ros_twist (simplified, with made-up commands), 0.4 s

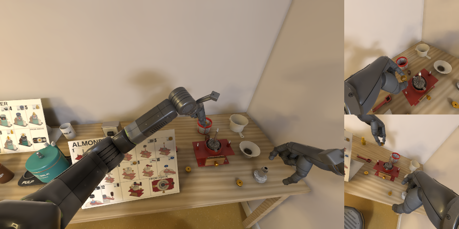R 394 -250 278, -6 26 -96, 97 22 0, 45, tips 15 6 124, 15 87 125, 6 44 74, -9 40 66, -21 39 59. L 574 -7 264, 3 -41 -91, -100 -6 0, 7, tips 16 -30 124, 16 -60 126, 7 -45 63, -10 -43 56, -22 -42 51. Base. Camera 79 18 692, 75 19 -63, 24 -97 0

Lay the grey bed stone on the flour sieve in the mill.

right_twist: {linear: {x: -0.007, y: -0.008, z: 0.007}, angular: {x: 0.00, y: -0.01, z: 0.06}}
right_gripper: {position: 0.045}
right_thumb: {thumb_x: 0.000, thumb_y: 0.000, thumb_z: 0.000}
right_index: {index_x: 0.000, index_y: 0.000, index_z: 0.000}
right_middle: {middle_x: 0.000, middle_y: 0.000, middle_z: 0.000}
right_ring: {ring_x: 0.000, ring_y: 0.000, ring_z: 0.000}
right_little: {little_x: 0.000, little_y: 0.000, little_z: 0.000}
left_twist: {linear: {x: 0.033, y: -0.074, z: -0.028}, angular: {x: -0.01, y: 0.01, z: 0.04}}
left_gripper: {position: 0.000}
left_thumb: {thumb_x: 0.000, thumb_y: 0.000, thumb_z: 0.000}
left_index: {index_x: 0.000, index_y: 0.000, index_z: 0.000}
left_middle: {middle_x: 0.000, middle_y: 0.000, middle_z: 0.000}
left_ring: {ring_x: 0.000, ring_y: 0.000, ring_z: 0.000}
left_little: {little_x: 0.000, little_y: 0.000, little_z: 0.000}
cmd_vel: {linear: {x: 0.000, y: 0.000}, angular: {z: 0.000}}
